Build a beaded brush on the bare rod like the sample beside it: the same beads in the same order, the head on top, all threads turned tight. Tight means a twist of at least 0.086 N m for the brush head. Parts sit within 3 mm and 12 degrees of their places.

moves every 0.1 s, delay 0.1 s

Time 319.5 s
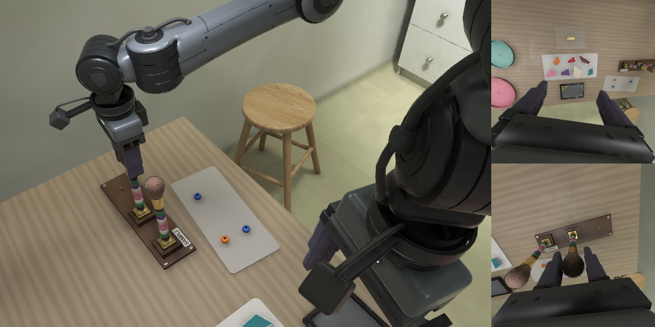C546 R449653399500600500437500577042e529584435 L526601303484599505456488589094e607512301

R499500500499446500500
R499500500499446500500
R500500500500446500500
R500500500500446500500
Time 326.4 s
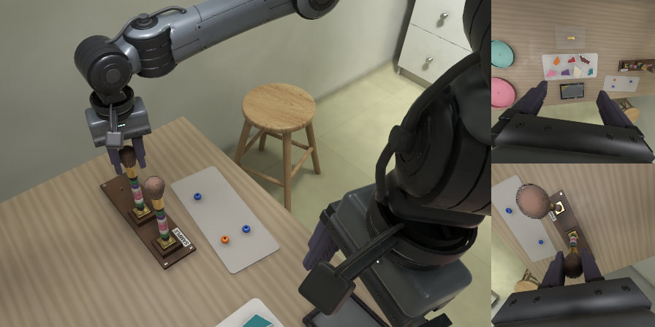C546 R449653398500600499408500461033e529584440 L526601303484599505456488589094e607512301

R500500500500554500500
R500500500500554500500
R500500500501554500500
R500500500501554500500e498499496
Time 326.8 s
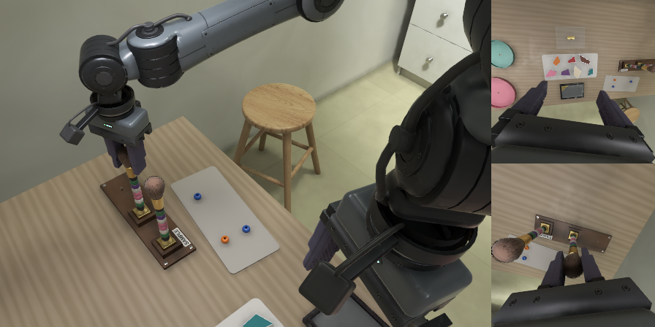C546 R449653398500600500414500551033e530584437 L526601303484599505456488589094e607512301

R500500501500550500500
R500500501500531500500
R500500500501511500500
hold
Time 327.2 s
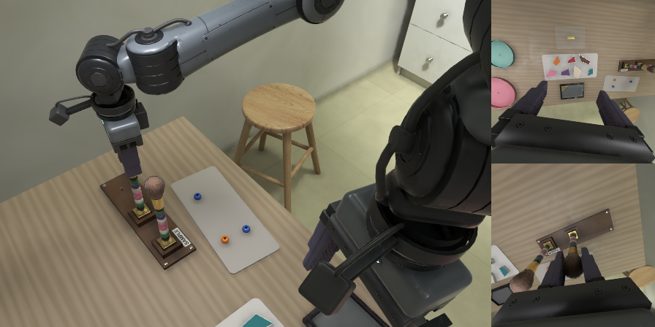C546 R449653398500600500457500590033e529584435 L526601303484599505456488589094e607512301

hold
R500500500500499500510
R500500500500499500509
hold
hold
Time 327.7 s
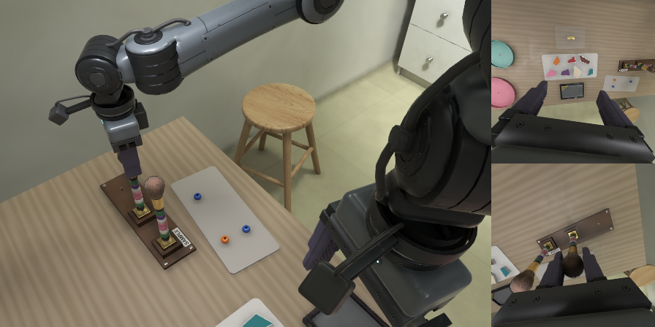C546 R449653398500600500457501590042e529584434 L526601303484599505456488589094e607512301

R500500500500496500500
R500500500500477500500
R500500500500457500500
R500500501500448500500
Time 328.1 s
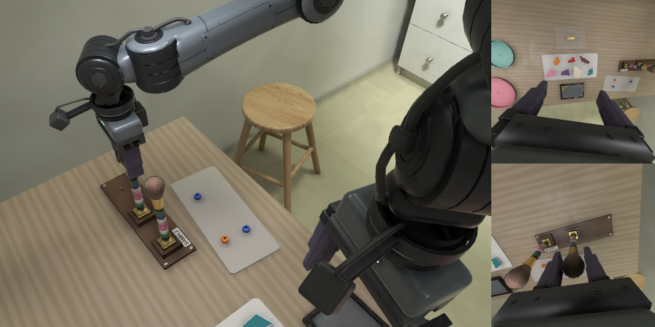C546 R449653398500600500436500577042e529584435 L526601303484599505456488589094e607512301

R500500500500446500500
R499500500499446500500
R499500500499446500500
R500500500499446500500
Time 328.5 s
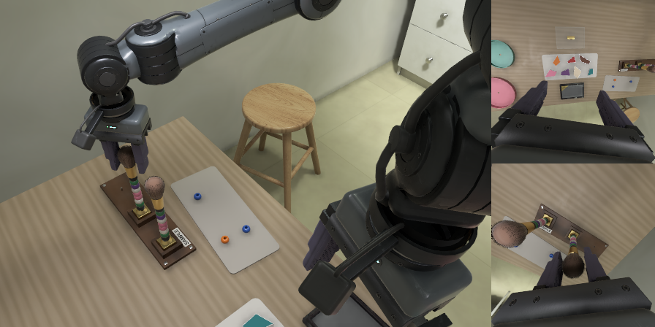C546 R449653398500600500400500506042e529584438 L526601303484599505456488589094e607512301

R500500500500446500500
R500500500500446500500
R500500500500446500500
R500500500499446500500
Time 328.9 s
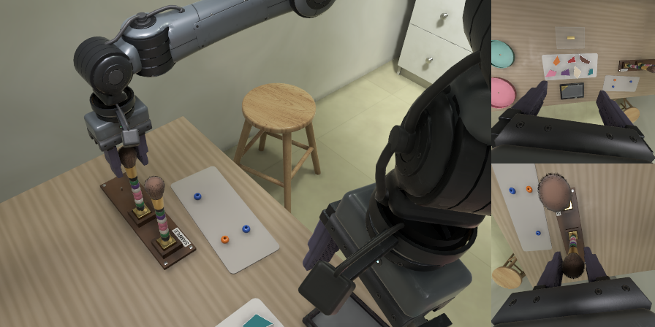C546 R449653398500600500428500430042e528584441 L526601303484599505456488589094e607512301

R500500500499446499500e488499503
R500500500500446499500
R499499500500446500500
R500500499500446500500
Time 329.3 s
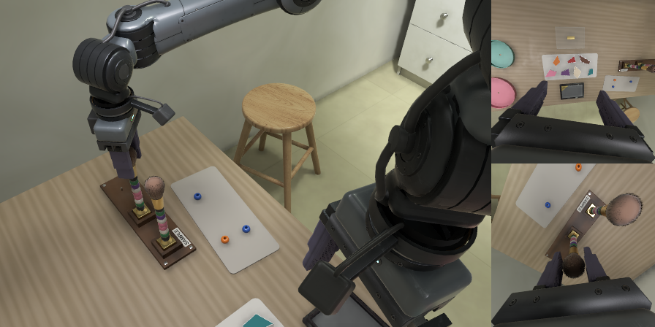C546 R449653399500600500503500400042e523583442 L526601303484599505456488589094e607512301

R500500500500446500500
R500500500500446499500
R500500500500446499500e474494510
R500500500500447500500
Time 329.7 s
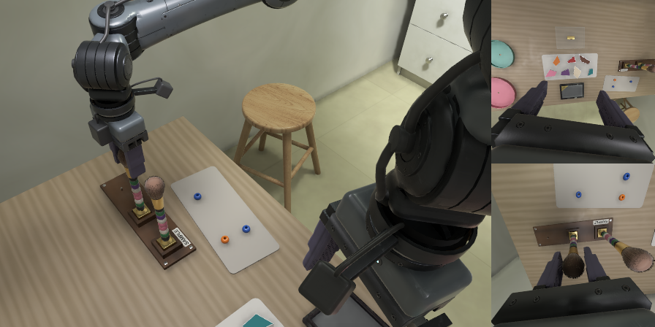C546 R449653398500600500576500435042e515582445 L526601303484599505456488589094e607512301

R500500501500447500500
R501500500500446499500
R500500500500446499500
R499500500500446500500
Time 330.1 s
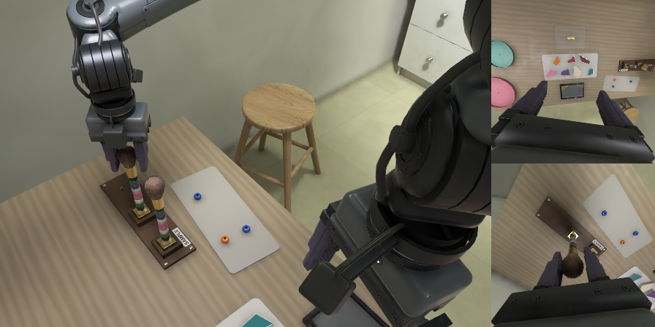C546 R449653398500600500599500511042e503578453 L526601303484599505456488589094e607512301

R500500500500446500500e478487513
R500500500500446499500
R500500499499446499500
R499499500499446500500e482485509
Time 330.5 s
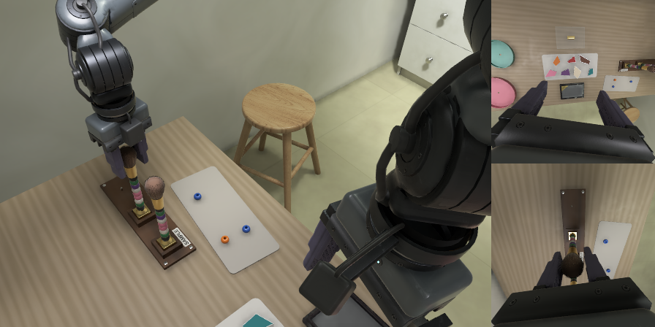C546 R449653398500600500559500581042e492571458 L526601303484599505456488589094e607512301

R500500500500446500500
R500500499500446500500
R500500500500446500500e483487505
R500499500500446500500
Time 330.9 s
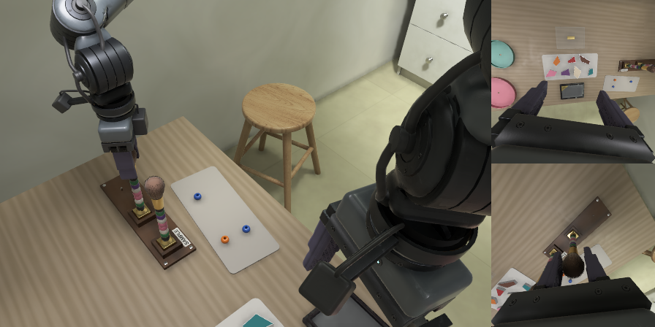C546 R449653398500600500481500598042e484565462 L526601303484599505456488589094e607512301

R500500500500446500500
R499499500499446500500e487486502
R500500500500449499500
R501500500500468500500
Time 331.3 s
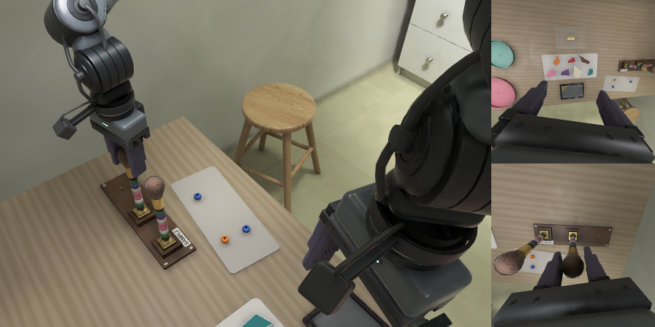C546 R449653399500600500415500553042e477559463 L526601303484599505456488589094e607512301

hold
hold
R500501500500500499488
hold
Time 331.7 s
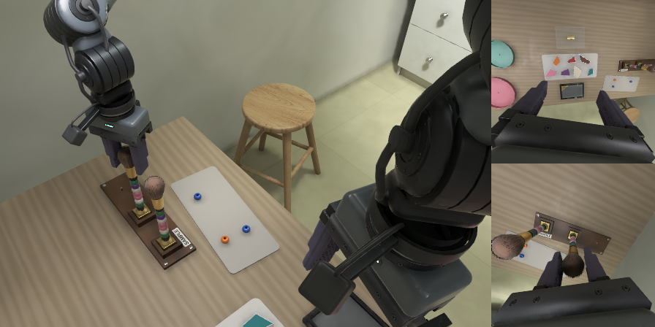C546 R449653399500600500407500537042e475556463 L526601303484599505456488589094e607512301

R500500500
hold
hold
hold
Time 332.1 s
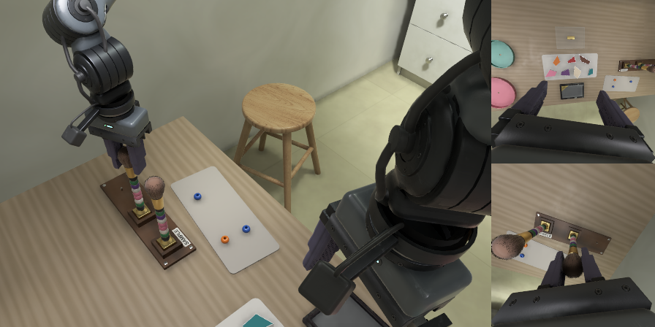C546 R449653398500600500407500536033e475556463 L526601303484599505456488589094e607512301

hold
R500500500500500500496
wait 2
R500500500500523500500
R500500500500546500500
R500500500500554500500e516515499
R500500500500555500500
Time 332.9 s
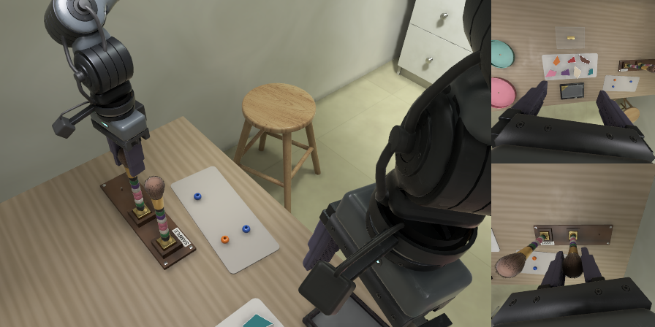C546 R449653398500600500431500573033e477558463 L526601303484599505456488589094e607512301

R500500500500555500500
R500500500500554500500
R500500500500554500500e518516494
R500500500500554500500
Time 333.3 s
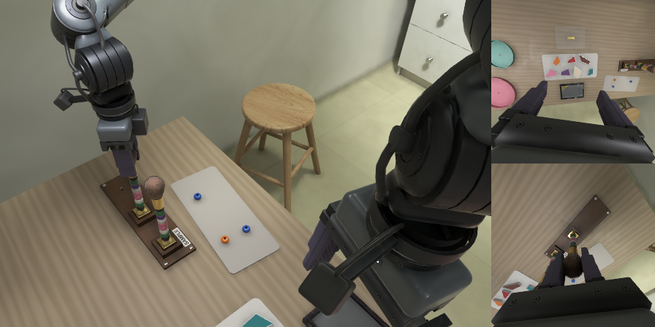C546 R449653398500600500507500600033e484565462 L526601303484599505456488589094e607512301

R500500500500554500500
R499500500500554500500e521515490
R500500500500555500500
R501500500500555500500
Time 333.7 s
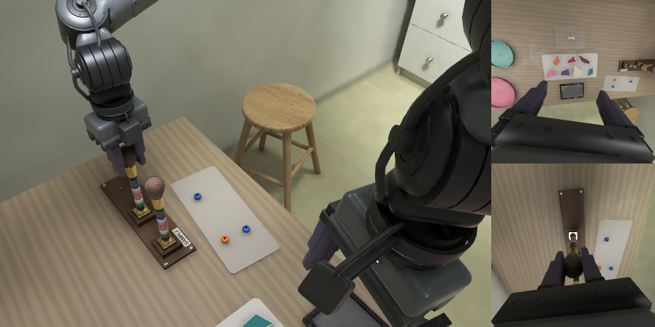C546 R449653399500600500578500562033e493572458 L526601303484599505456488589094e607512301

R500500500501554500500
R500500500501554500500e525514482
R500500499500554500500
R500500499500554500500
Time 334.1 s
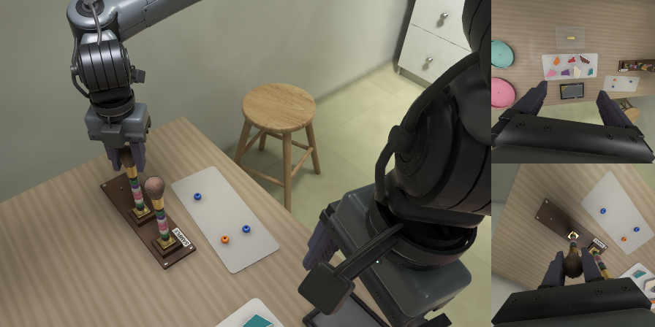C546 R449653398500600500599500484033e503578452 L526601303484599505456488589094e607512301

R500500500500554500500
R500500500500554500500
R500500500500554500500
R500500500500554500500
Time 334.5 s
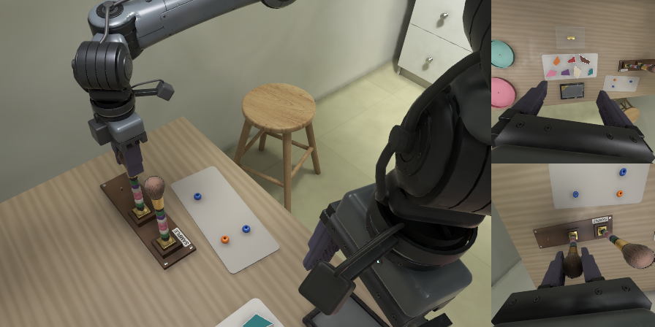C546 R449653398500600500555500416033e515582446 L526601303484599505456488589094e607512301

R500500500500554500500
R500500500500554500500
R500500500500554500500
R500500500500553501500
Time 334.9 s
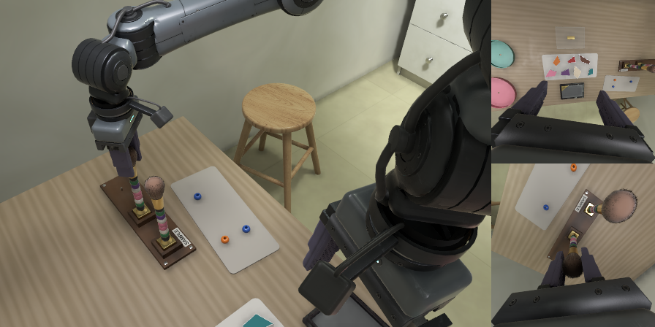C546 R449653398501600500475500403032e523584442 L526601303484599505456488589094e607512301

R500500500500553501500
R500500500500554500500
R500500500500554500500
R500500500500554500500
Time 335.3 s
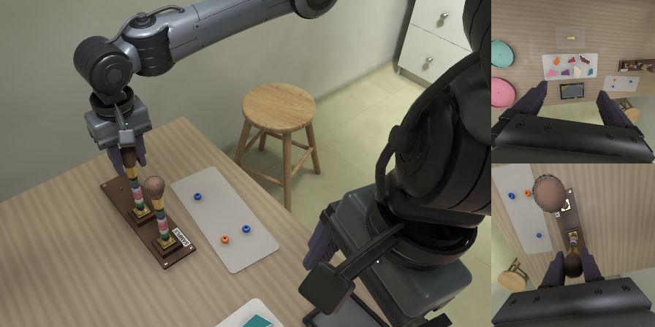C546 R449653399501600499412500452032e528584440 L526601303484599505456488589094e607512301

R500500500501554500500
R500500500501554500500
R500500500501554500500
R500500500500554500500e499499496
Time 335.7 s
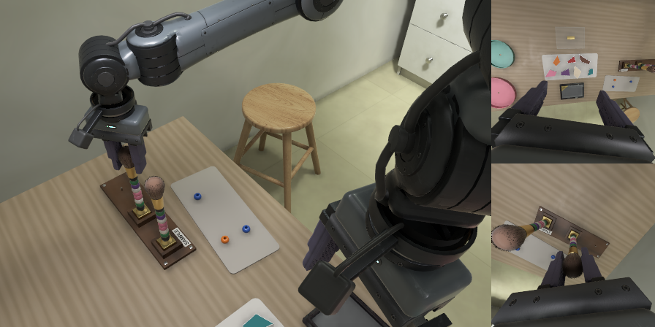C546 R449653398500600500405500532032e529584438 L526601303484599505456488589094e607512301

R500500500500554500500
R500500501500550500500
R500500500501531500500
hold
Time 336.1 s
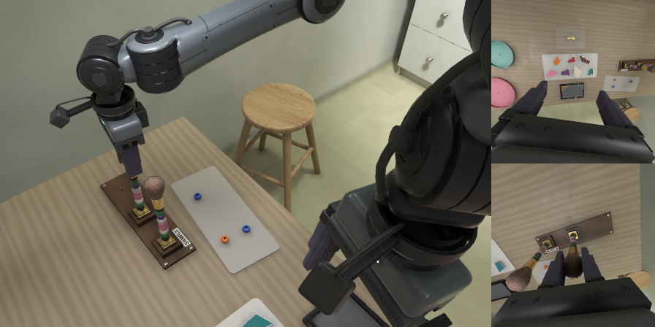C546 R449653398500600499453500588032e529584435 L526601303484599505456488589094e607512301

R499500500500501500500
R500500500
R500500500500500501510
R500500500500500500509
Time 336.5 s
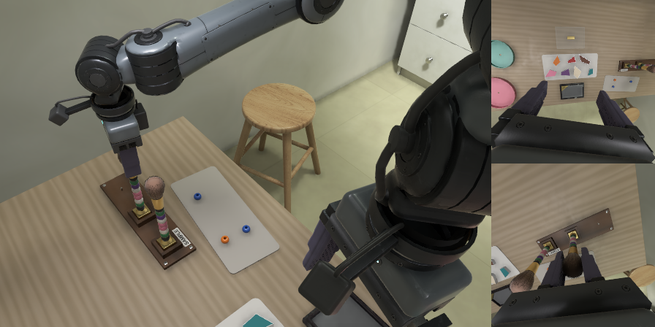C546 R449653398500600500457500590032e529584434 L526601303484599505456488589094e607512301

hold
hold
hold
hold
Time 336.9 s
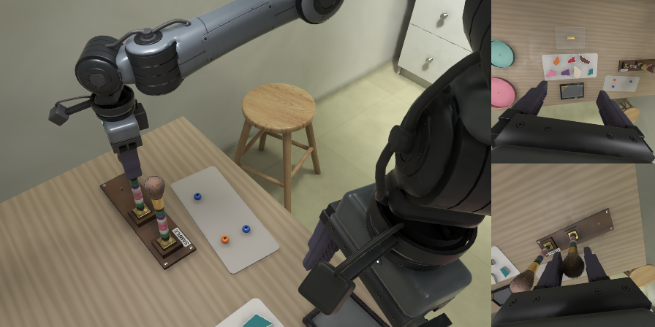C546 R449653398500600500457500590041e529584434 L526601303484599505456488589094e607512301

R500500500500496500500
R500500500500477500500
R500500501500457500500
R500500501500447500500
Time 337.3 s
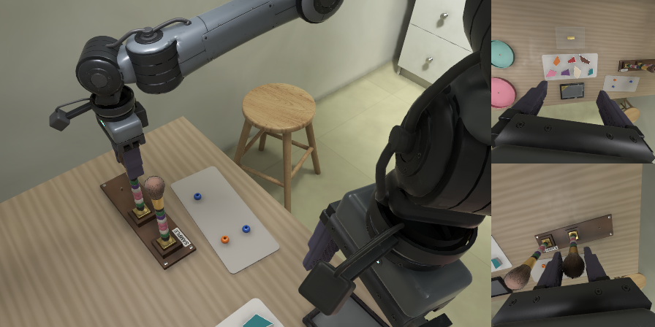C546 R449653398500600500436500577041e529584435 L526601303484599505456488589094e607512301

R500500500500446500500
R500500500499446500500
R500500500499446500500
R500500500500446500500
